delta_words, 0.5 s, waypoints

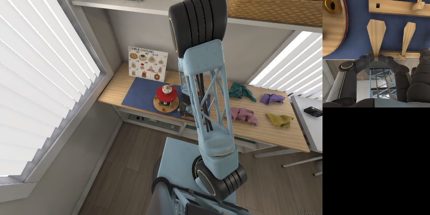R 207 842 426, 8 100 -2, 96 -8 -27, 7, tips 0 -17 175, 30 119 162, 0 14 177, -30 119 162. Base. Camera 899, 0 86 51, 100 0 0

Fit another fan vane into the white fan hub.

R left 12 up 93 away 7 ccw 19 close 7t500508497i500485510m500487495r500485510 B500500500
